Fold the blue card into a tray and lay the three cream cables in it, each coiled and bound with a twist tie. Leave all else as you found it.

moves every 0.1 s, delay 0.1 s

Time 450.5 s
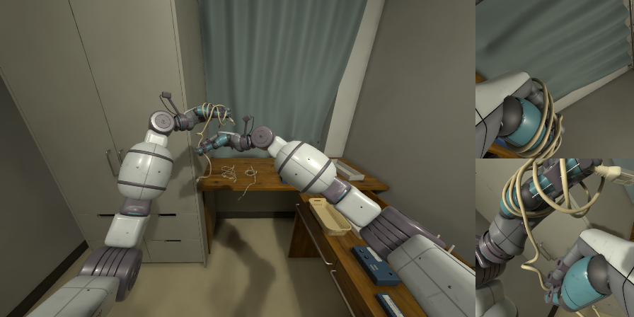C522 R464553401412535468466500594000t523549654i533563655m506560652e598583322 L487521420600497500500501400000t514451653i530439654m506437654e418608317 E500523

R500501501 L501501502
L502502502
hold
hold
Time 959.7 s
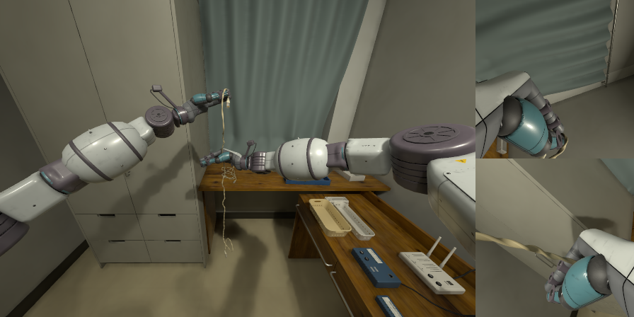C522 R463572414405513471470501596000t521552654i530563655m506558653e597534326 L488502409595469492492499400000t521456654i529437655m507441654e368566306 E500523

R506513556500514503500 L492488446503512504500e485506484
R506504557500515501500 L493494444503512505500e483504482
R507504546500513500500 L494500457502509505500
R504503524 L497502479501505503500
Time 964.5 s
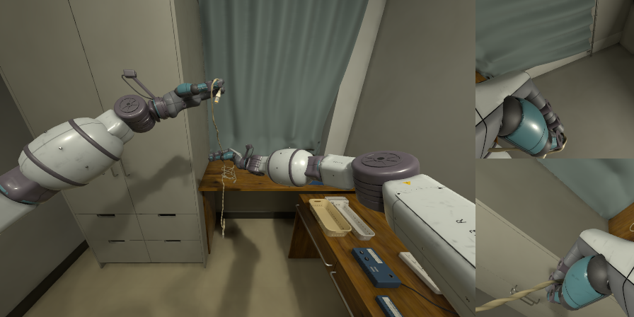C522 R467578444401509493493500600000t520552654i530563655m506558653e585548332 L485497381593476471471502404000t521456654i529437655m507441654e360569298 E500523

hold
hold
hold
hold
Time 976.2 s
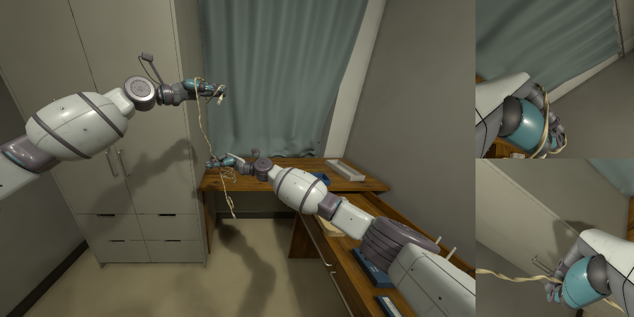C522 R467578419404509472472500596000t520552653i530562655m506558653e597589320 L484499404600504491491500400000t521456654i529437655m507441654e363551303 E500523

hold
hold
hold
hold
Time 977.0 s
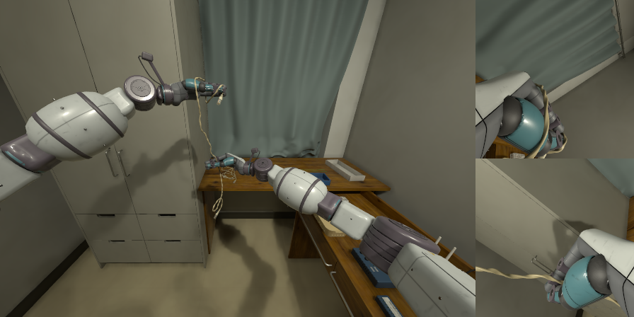C522 R467578419404509472472500596000t520552653i530562655m506558653e597589320 L484499404600504491491500400000t521456654i529437655m507441654e364551303 E500523

R504500523500506500500 L496500480
R508500545500512500500 L493500461
R508496552500513499500 L490501451
R506492549500513498500e482478514 L491507452500500501500e472496468
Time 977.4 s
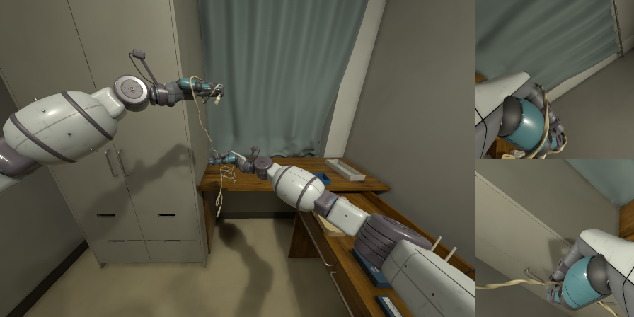C522 R469578431402509482482500598000t520552653i530562655m506558653e594588322 L483499394600503492492500400000t521456654i529437655m507441654e358551298 E500523

R505480546501511495500 L493518458500501502500e475499468
R505469542501509493500 L496528464500501503500
R503458536501507489500 L498537471500501504500
R502455530500506484500 L498543476500501505500
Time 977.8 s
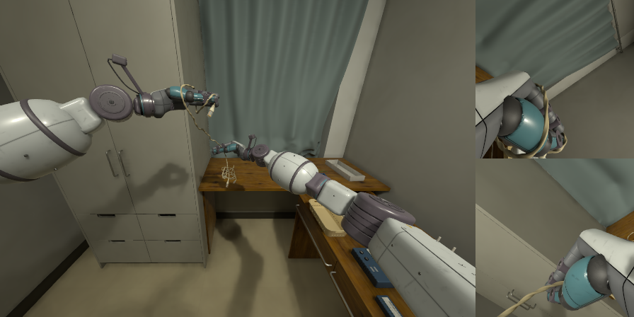C522 R472569450401516495495500600000t520552653i530562655m506558653e586576328 L480508377599506492492500400000t521456654i529437655m507441654e348551285 E500523

R502447522501504479500 L498545481500501506500
R502445516501502475500e478422508 L497546485500500508500
R504445510500501472500 L497548491500500509500e492506486
R504446504500501470500 L496548496501501509500e494506489
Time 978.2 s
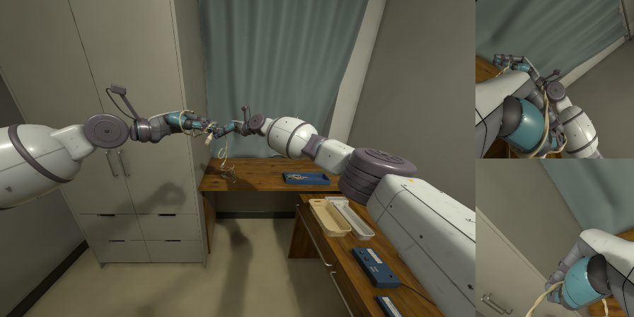C522 R473549458410544499499500600000t520552653i530562655m506558653e579546333 L479527370598515492492500400000t521456654i529437655m507441654e342555276 E500523

R507443497501501469500 L493546504501501509500
R509449489500501469500 L490549510500500510500
R512451481500500470500 L488544518501500509500
R513452473500499472500 L487541525501500509500
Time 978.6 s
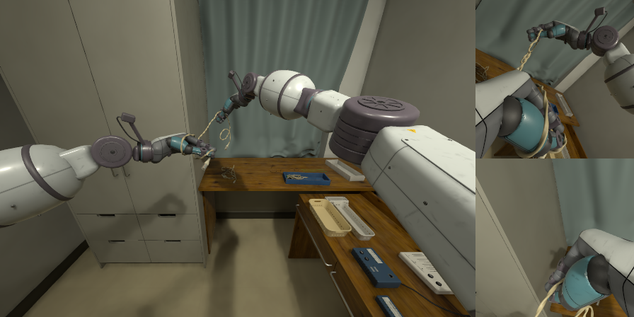C522 R478528456436577500500500600000t520552653i530562655m506558653e566518331 L476548372596528491491500400000t521456654i529437655m507441654e341558273 E500523

R514459465500499475500e496450481 L488537531501500508500e507508511
R512465458500499478500e508451477 L489532537500499507500
R511471452500500482500e519457477 L491526541500499506500
R508477448499500487500e526465477 L494522544
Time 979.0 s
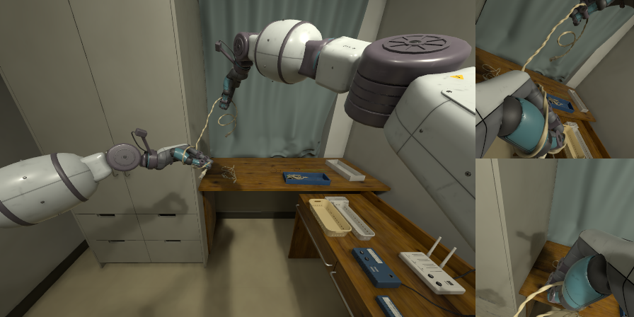C522 R484511441465594501500499600000t520552653i530562655m506558653e564497323 L470563385592538491491500400000t521456654i529437655m507441654e344563277 E500523

R504484446499500493500e533471477 L497515548501499502500
R501491448e534477479 L500511547
R499496465498499499500 L501504531500499501500
L501501512
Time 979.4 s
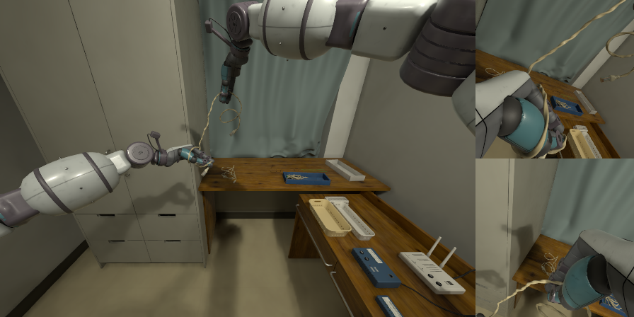C522 R486505420474597502501498600000t520552653i530562655m506558653e577484313 L469569404591540491491500400000t521456654i529437655m507441654e352568288 E500523

hold
R497502500
hold
hold
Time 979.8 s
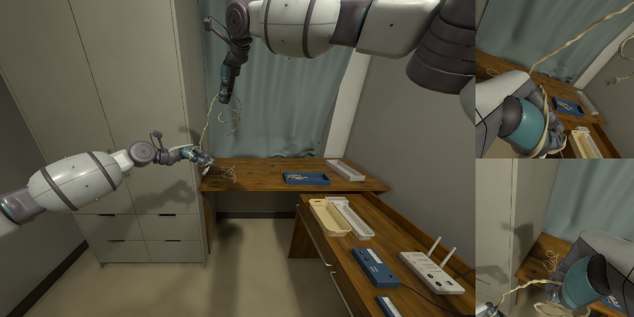C522 R486505419474597500501500600000t520552653i530562655m506558653e579483312 L469570405591541492491500400000t521456654i529437655m507441654e354568290 E500523

L502499499
R501500499 L502499499
hold
hold
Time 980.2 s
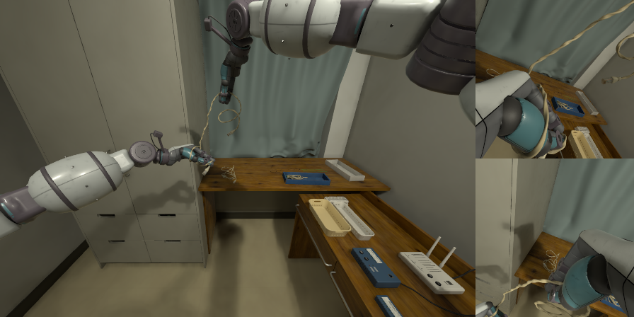C522 R486505418474597500500500600000t520552653i530562655m506558653e578483312 L470570405591541492492500400000t521456654i529437655m507441654e353568290 E500523

hold
hold
hold
hold
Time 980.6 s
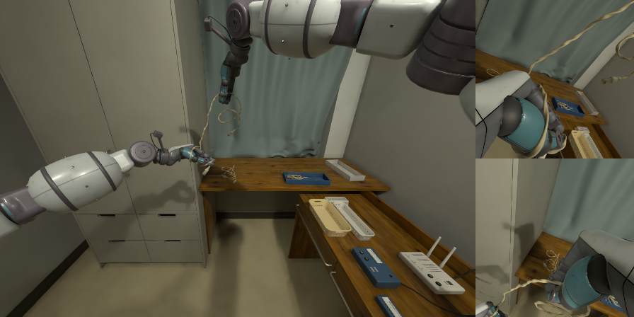C522 R486505418474597500500500600000t520552653i530562655m506558653e579483312 L470570405591541492492500400000t521456654i529437655m507441654e353568290 E500523

hold
R496507477500499501500 L503494520
R491514454500498502500e531493485 L508488540500500499500
R488520446500496507500e541499484 L515481547500501498500
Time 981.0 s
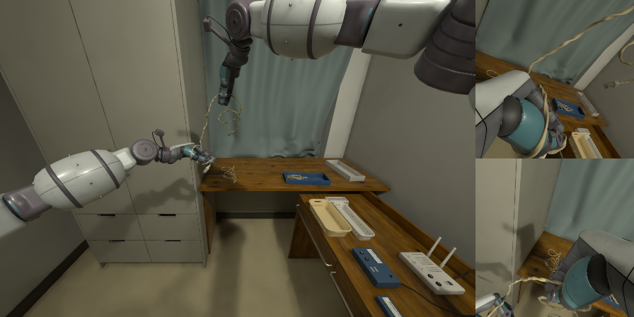C522 R485507412473596500499500600000t520552653i530562655m506558653e582483312 L470568411591540492492500400000t521456654i529437655m507441654e356568292 E500523

R486526451499493513500e541512492 L519476543500500496500
R482533460497489519500e544529500 L521469537500499494500
R479539468496487523500 L521467530499499493500
R479542478495486525500 L518462522499499493500
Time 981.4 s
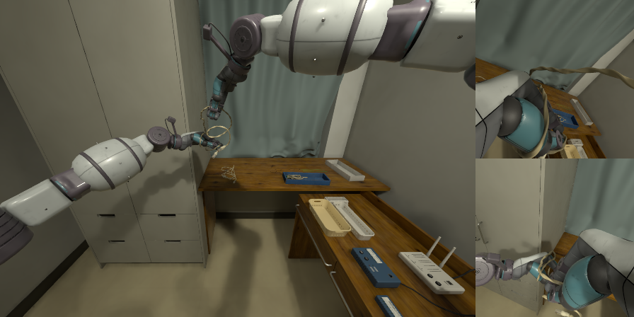C522 R476518393456589495488500599000t520552653i530562655m506558653e598486308 L478557427594534491491500400000t521456654i529437655m507441654e369568307 E500523

R482545485493486526500 L516461514499499492500
R486545494492488526500e525570518 L513461505500499492500e510490509
R489544502492490526500e518567515 L510460498500500492500e504489505
R492541508493494524500e513567513 L506461492500500493500e499489501
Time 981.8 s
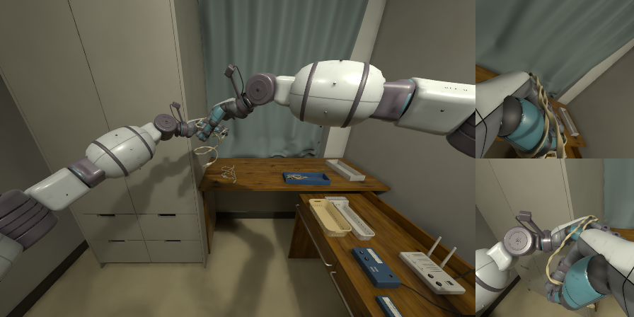C522 R469534387433571480472501596000t520552653i530562655m506558653e611511313 L484543432596525491491500400000t521456654i529437655m507441654e377564314 E500523

R495540512493497522500e509571512 L503465488499500493500e496492498
R498538515493499521500e505574509 L501466486499500493500e494492496
R501539519493500520500e501577507 L499467484499500493500e492492495
R502539522493500519500e495580504 L499468482500500494500
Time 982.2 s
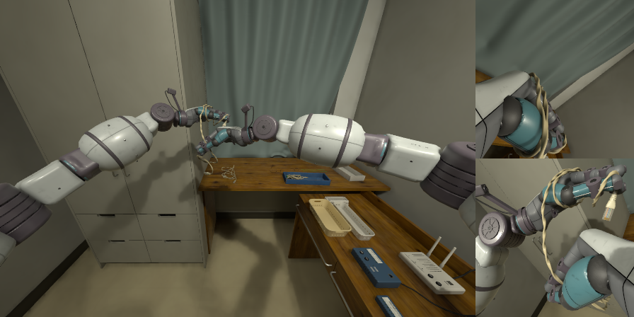C522 R466550392415542469466500594000t520552653i530562655m506558653e615538318 L486525427599514491491500400000t521456654i529437655m507441654e376560313 E500523

R503539525493501518500 L497468480500500495500
R504539532495502516500 L495465473500500495500
R506542540496504513500 L495465465499501496500
R506543545496505511500e471560500 L494464460500501497500
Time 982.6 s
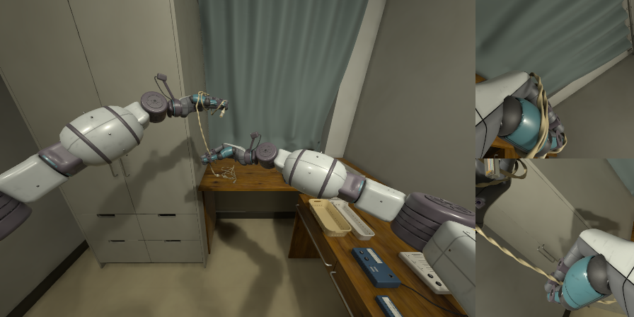C522 R467563401408521467467500594000t520552653i530562655m506558653e610570319 L485512419599507492492500400000t521456654i529437655m507441654e371556309 E500523

R505539545497505509500 L494466460500501498500
R503527530 L496479473
R501513513499502502500 L498491489
hold
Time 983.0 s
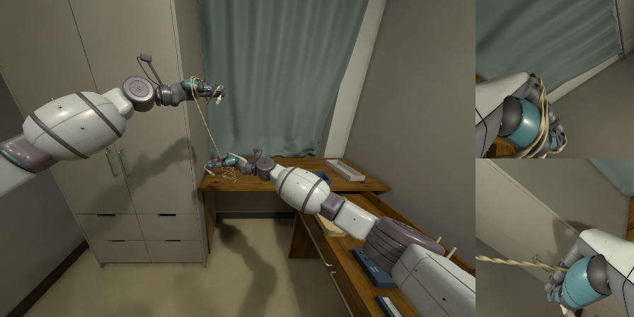C522 R469577418405510471471500596000t520552653i530562655m506558653e599589320 L483500404600503491491500400000t521456654i529437655m507441654e363550303 E500523

hold
hold
R500500500
R499499500
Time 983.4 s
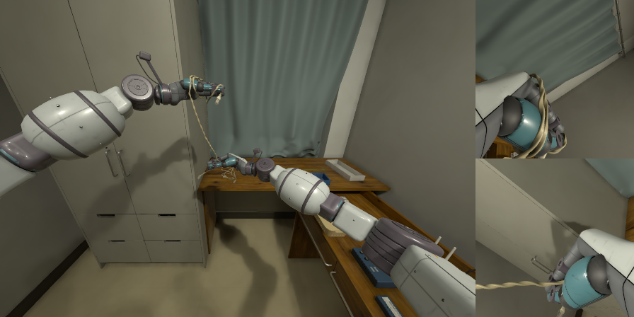C522 R469578418404509472472500596000t520552653i530562655m506558653e598590319 L483499404600504491491500400000t521456654i529437655m507441654e362550302 E500523

L498500501
Le498497498
hold
hold
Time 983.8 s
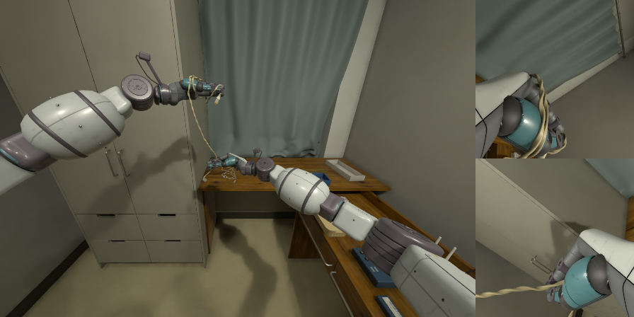C522 R469578418404509472472500596000t520552653i530562655m506558653e598590319 L482499404600504491491500400000t521456654i529437655m507441654e362550302 E500523

hold
hold
hold
hold
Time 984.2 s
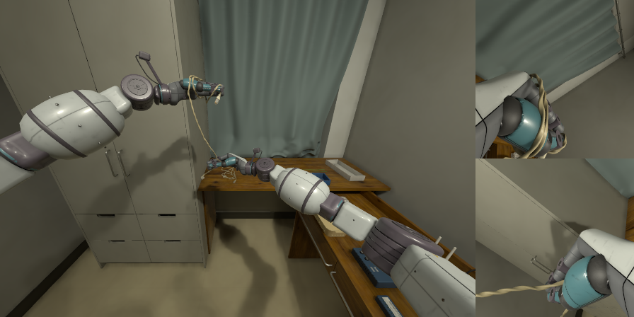C522 R469578418404509472472500596000t520552653i530562655m506558653e598590319 L482499404600504491491500400000t521456654i529437655m507441654e362549302 E500523

hold
hold
hold
hold
